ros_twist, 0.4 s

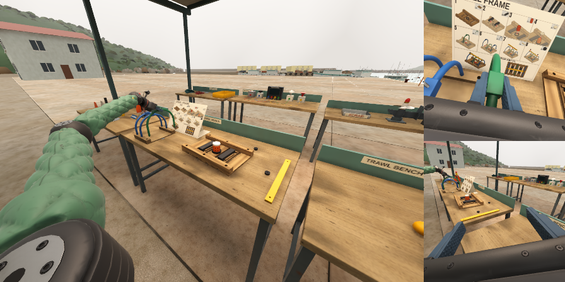R 581 -455 354, 57 82 -7, 80 -53 26, 110. L 782 1062 253, 84 0 -55, -1 -100 -1, 23. Base. Head 37 26. Camera 131 57 541, 72 53 -45, 60 -80 0

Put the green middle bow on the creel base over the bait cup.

right_twist: {linear: {x: 0.000, y: 0.000, z: 0.000}, angular: {x: 0.00, y: 0.00, z: 0.00}}
right_gripper: {position: 0.110}
left_twist: {linear: {x: 0.036, y: -0.232, z: 0.006}, angular: {x: 0.00, y: 0.00, z: -0.04}}
left_gripper: {position: 0.000}
cmd_vel: {linear: {x: 0.000, y: 0.000}, angular: {z: 0.000}}
head: {pan: 0.00, tilt: 0.00}
